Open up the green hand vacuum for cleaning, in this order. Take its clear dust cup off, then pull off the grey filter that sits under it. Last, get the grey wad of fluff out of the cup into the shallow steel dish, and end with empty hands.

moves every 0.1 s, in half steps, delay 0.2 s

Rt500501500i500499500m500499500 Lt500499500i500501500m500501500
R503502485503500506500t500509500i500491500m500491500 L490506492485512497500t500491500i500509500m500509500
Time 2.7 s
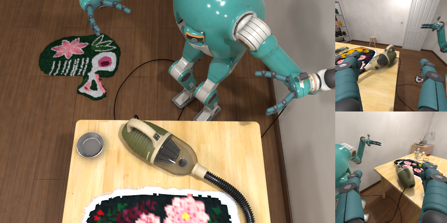C565 R449744457571513431431491428126t500425646i512574647m488574647e422799537 L584757390402514485484498599126t500575645i512426647m488426647e640815433

R509504464508502513500t500512500i500488500m500488500 L477516476462530493500t500488500i500512500m500512500
R514506446514502518500t500511500i500489500m500489500 L465526464446540492500t500489500i500511500m500511500
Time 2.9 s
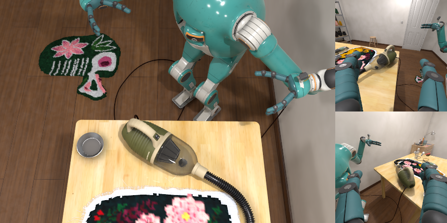C565 R449744456571515431431491428126t500428646i512571647m488571647e422798536 L583757390402514487487502599126t500573646i512429647m488429647e639815431

R515506440514502520500t500508499i500490499m500490499 L460528463440544493500t500492500i500511500m500511500
R514506444514502520500t500506500i500489500m500489500 L461528465440544495500t500493500i500511500m500511500e477482445
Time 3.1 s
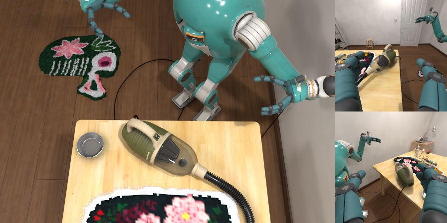C565 R451745451569523431431490428109t500436646i512562647m488562647e420794533 L580760386401516499503522597109t500564646i512438647m488438647e634816423

R514508444514502518500t500506500i500489500m500489500 L458530461440544497500t500494500i500511500m500511500e503466463
R516508444514502518500t500506500i500488500m500488500 L456536459439542499500t500494500i500511500m500511500e512458467
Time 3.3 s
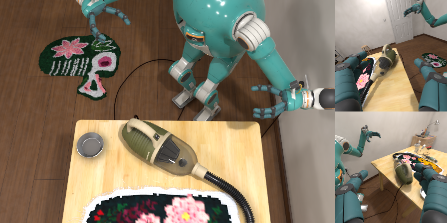C565 R452746445567531432432488428098t500440646i512556647m488556647e419788528 L576763383403519512519543588099t500560646i512444647m488444647e631814417

R514510444512502520500t500507500i500489500m500489500 L451540456439542499500t500494500i500504500m500504500e505456460
R514512444512502520500t500508500i500489500m500489500 L446544453439544499500t500493500i500504500m500504500e495452450
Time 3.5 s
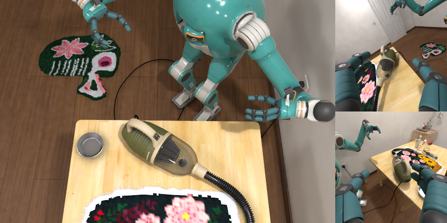C565 R454747439564539434432488427088t500444646i512549647m488549647e418784523 L571767379406523523533561573089t500556646i512450647m488450647e632810413

R514512446514500518500t500508500i500495500m500495500 L444546453441544499500t500492500i500504500m500504500e494442448
R514514446514500518500t500509500i500495500m500495500 L447546455441542499500t500499500i500503500m500503500e497432450
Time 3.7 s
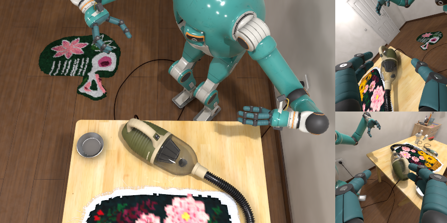C565 R456749433560547436433486427077t500448646i512543647m488543647e418779518 L565772374410530533543574551083t500552646i512452647m488452647e632804407

R516514446512502518500t500509500i500496500m500496500 L449542457439542499500t500489499i500512499m500512499e488432449
R516518446512502518500t500504500i500499500m500499500 L454540462439544499500t500498500i500501500m500501500e483432450
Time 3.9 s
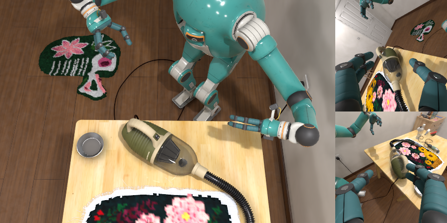C565 R457750427557554438434485426070t500453646i512540647m488540647e419775513 L560777369417538540550583526077t500549646i512455647m488455647e631797402

R514518446514500518500t500506499i500492499m500492499 L459534465438544497500t500497500e484430458
R514520446514500518500t500503500i500499500m500499500 L466528470438544497500t500501500e478436461
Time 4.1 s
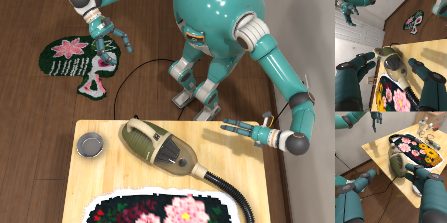C565 R459752421553560441435484426063t500458646i512538647m488538647e420771507 L555781365424547545552585499067t500544646i512460646m488460646e629790396

R514520446512500518500t500508499i500494499m500494499 L469524473439544499500e476448468
R515524448512502518500t500502500i500502500m500502500 L471522477439546499500e481448475
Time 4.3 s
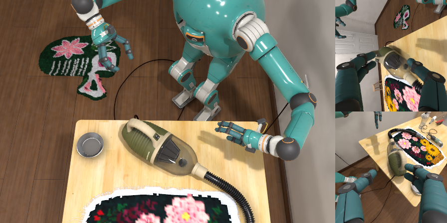C565 R460755415549567444436484424057t500460645i512535646m488535646e422767502 L551785362432558545551581471071t500545646i512457647m488457647e627783392

R515524448514502518500 L474518479440546497500e484452481
R515524448514500518500 L476514482442546495500e480462481
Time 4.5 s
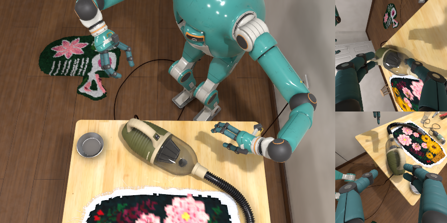C565 R462757410544572447437483424053t500464645i512534646m488534646e425764496 L548788359440568542543572446072t500545646i512456647m488456647e624777389

R513524449511500516500 L479514484442546493500e481474485
R513526451511500516500t500499500 L479514484442546493500e483472487
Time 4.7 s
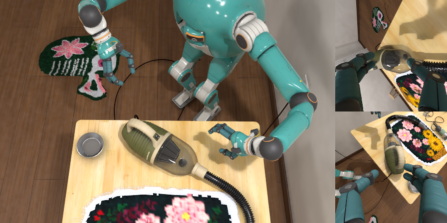C565 R463760404540578452439483423056t500463645i512536646m488536646e428761491 L545790357448577536533557425072t500545646i512456647m488456647e622773387

R513528451511500516500 L479512486443546490500e486476490
R515528450513500516500 L481512485444546486500e486474490
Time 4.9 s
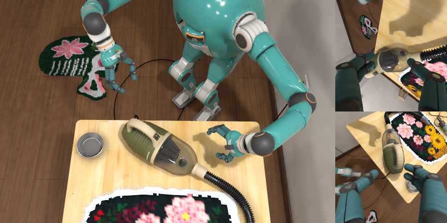C565 R465763399535582455440483422057t500463645i512536646m488536646e432758486 L543791355456586526520538410072t500545646i512456647m488456647e620770385

R515528450513500516500 L481510485446546484500
R513530451511500516500 L481512487448546481500
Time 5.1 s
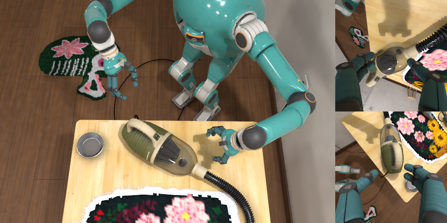C565 R466766393530586459441483421057t500462645i512536646m488536646e437754481 L541793353464592515505518402072t500545646i512456647m488456647e618767384

R513528453509500515500 L481510487447546479500
R513530461508500513500 L482514489449544477500
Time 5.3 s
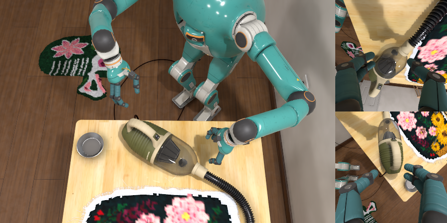C565 R467770388525590464442484420057t500462645i512536646m488536646e443752475 L539794351472596502488498401072t500545646i512456647m488456647e617765383

R511530470506500509500 L484518489453540476500
R508528476503500506500 L485526486461534479500
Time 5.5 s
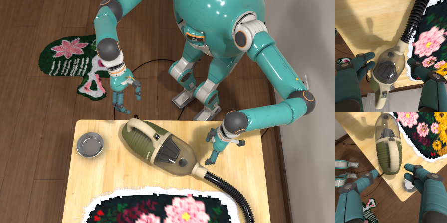C565 R469773384521592467443484419057t500462645i512536646m488536646e449750471 L537796350479597487471481406072t500545646i512456647m488456647e616763383

R507530482 L487536484473524485500
R508530488500500502500 L488546482484514493500
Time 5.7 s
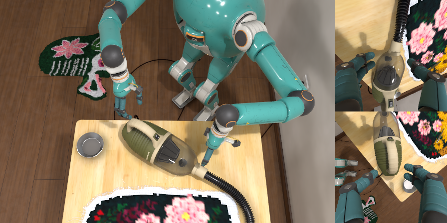C565 R470776381519593468444484419057t500462645i512536646m488536646e452750469 L536798348485596475457471415072t500545646i512456647m488456647e614762382

R506530491 L490556481493506497500
R505520493 L493546485
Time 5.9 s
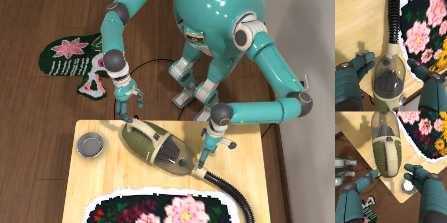C565 R470780380518593469444484419057t500462645i512536646m488536646e453751468 L535803346487594469451467419072t500545646i512456647m488456647e613764381

R501508496
L500502498
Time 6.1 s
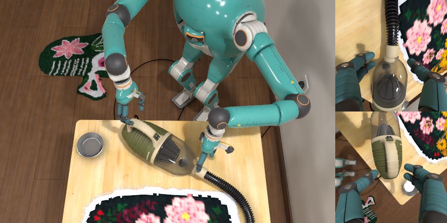C565 R471782379518593469444484419057t500462645i512536646m488536646e454753468 L534809344487594469450467420072t500545646i512456647m488456647e613767381

hold
R500500500t500501500i500499500m500499500 Lt500499500i500501500m500501500
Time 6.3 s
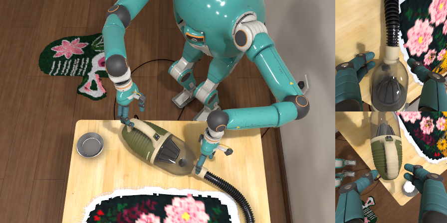C565 R471782379518593469444484419057t500462645i512536646m488536646e454753468 L534809344487594469450466420072t500545646i512456647m488456647e613767381

R501512496500500498500t500505500i500495500m500495500 L497512494t500495500i500509500m500509500
R504530487498500498500 L493532487i500510500m500510500
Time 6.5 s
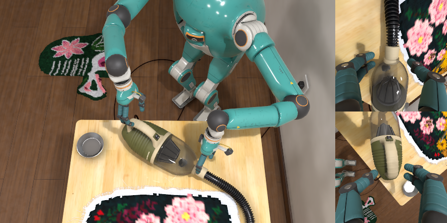C565 R471782379518593469444484419057t500462645i512536646m488536646e454753468 L534809344487594469450466420072t500545646i512456647m488456647e613767381

R507542482498500498500t500505500i500495500m500495500 L490544481t500495500i500505500m500505500
R509540482t500504500 L491542483498502500500t500495500i500504500m500504500
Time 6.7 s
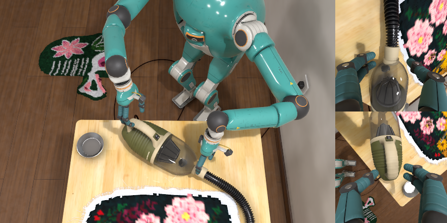C565 R471785378519593468444483419051t500465645i512533646m488533646e454754467 L533812342487594469450466420062t500541646i512462647m488462647e612769381

R508532486t500512497i500491498m500491498 L493536487t500495500
R506528489t500505499i500496499m500496499 L496532491t500497499i500504499m500504499
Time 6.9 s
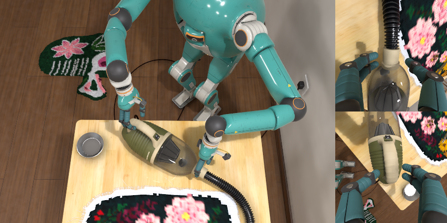C565 R472789376519593468444484419046t500468645i512531646m488531646e456757467 L532817340486594469450466420058t500539646i512464647m488464647e611772381

R504522491t500499501i500500501m500500501 L497524493t500490498i500509498m500509498
R501510496 Lt500499500i500500499m500500499
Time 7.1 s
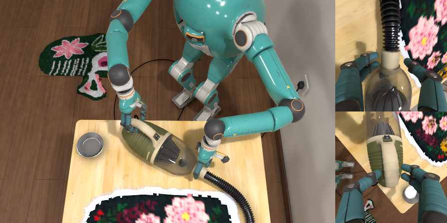C565 R473792375519593468444483419035t500474644i512526645m488526645e457758466 L532820339486594468450466421053t500536646i512466647m488466647e610774381

Rt500496501i500503501m500503501 Li500498501m500498501
Rt500501500i500499500m500499500 L500498500500500500500t500501501i500499501m500499501
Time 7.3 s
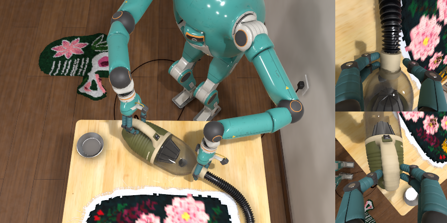C565 R473794374519593468444483419041t500471645i512529647m488529647e457759466 L531822339486594468450466421045t500532645i512470646m488470646e610775381

R500500500t500510500i500490500m500490500 Lt500495501i500504501m500504501
Rt500512500i500488500m500488500 Lt500495500i500505500m500505500
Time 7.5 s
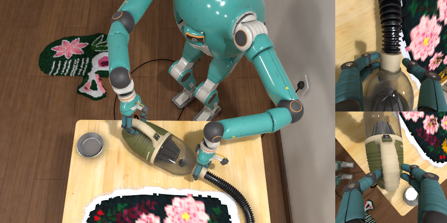C565 R473794374519593468444483419042t500470646i512529647m488529647e457759466 L531821339486594468450466421050t500534645i512467647m488467647e610775381

Rt500512500i500488500m500488500 Lt500495500i500505500m500505500
Rt500505499i500496499m500496499 Lt500494500i500501500m500505500
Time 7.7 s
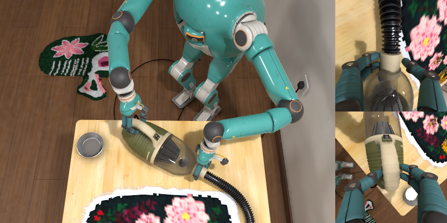C565 R473794374519593468444483419028t500477646i512523647m488523647e457759466 L531821339486594468450466421043t500530646i512470647m488470647e610775381

Rt500513494i500489496m500490496 Lm500500499
Rt500523488i500481492m500482492 Lt500499500i500501500m500501500
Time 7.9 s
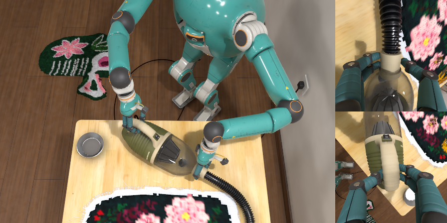C565 R473794374519593467444483419022t500480646i512520647m488519647e457759466 L531822339486594468450466421040t500528646i512471647m488472647e610775381

Rt500524488i500480492m500481492 Lt500489496i500511497m500511497
Rt500524488i500479491m500481492 Lt500478491i500520494m500520494
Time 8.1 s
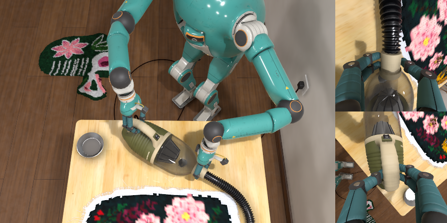C565 R473794374519593468444483419019t500482644i512519646m488518646e457759466 L531821339486594468450466421039t500527646i512470647m488471647e610775381

Rt500524488i500478491m500481492 Lt500471487i500525492m500525492
Rt500525488i500477491m500480492
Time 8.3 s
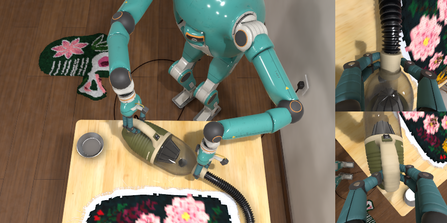C565 R473794374519593468444483419018t500483644i512519646m488517646e457759466 L531822339486594468450466421036t500525645i512472646m488473646e610775381

Rt500525487 L504498499i500524492m500524492
L507498497
L513498493
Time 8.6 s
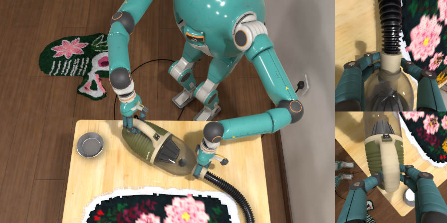C565 R473795374519593467444483419017t500483644i512518646m488516646e457759466 L531822339486594468450466421035t500524645i512472646m488473646e610775381

L517498491
L519498490
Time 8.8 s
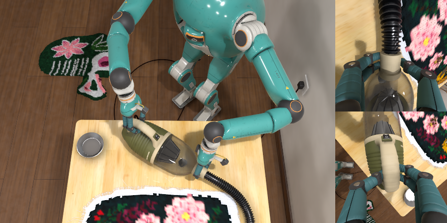C565 R473795374519593467444483419017t500483644i512518646m488516646e457759466 L532822339486594468450466421035t500524645i512472646m488473646e611774381

R495494505500502500500 L520498488
L522500486
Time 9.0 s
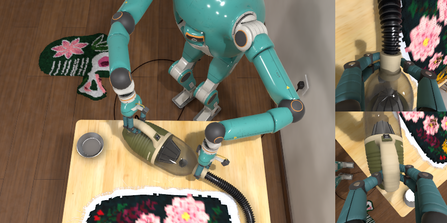C565 R474794374519592467444483419017t500483644i512518646m488516646e458759465 L532822338485594469450466421035t500524645i512473646m488473646e612774381

L526502485
R494494503 L513500493
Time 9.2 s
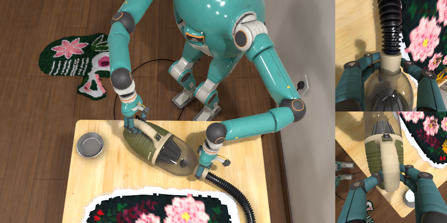C565 R474794374519592467443483419017t500483644i512518646m488516646e457759466 L534821337485594468450466421035t500524645i512473646m488473646e613773382

hold
hold
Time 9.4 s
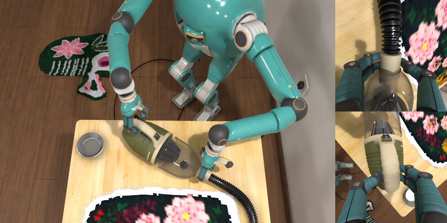C565 R473795374519592467443483420016t500484644i512518646m488516646e457759466 L536822336486594468450466421035t500524645i512473646m488473646e614772382

hold
hold
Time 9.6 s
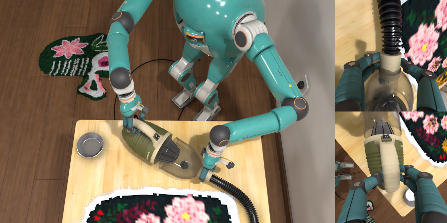C565 R473795374519592467443483420016t500483644i512518646m488516646e457759466 L536822336486594468450466421035t500524645i512473646m488473646e614772382

L500498502
hold
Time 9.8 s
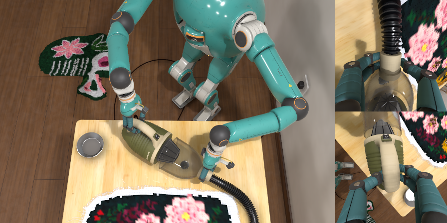C565 R473795374519592467443483420016t500483644i512518646m488516646e457759466 L536822335486594468450466421035t500524645i512473646m488473646e614772382

hold
L500498502
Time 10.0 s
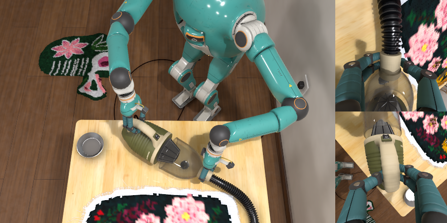C565 R473795374519592467443483419016t500483644i512518646m488516646e457759466 L536822336486594468450466421035t500524645i512473646m488473646e614772382

hold
hold
